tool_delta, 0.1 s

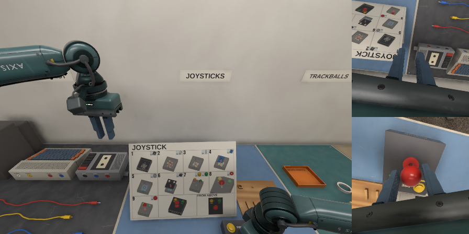R 227 542 165, -1 100 -1, -90 -1 -43, 41. L -203 250 322, -1 100 0, -100 -1 9, 21. Base. Camera 629, 0 51 86, 100 0 0

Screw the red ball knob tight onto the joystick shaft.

R500501502499500557487 L500500500 B500500500
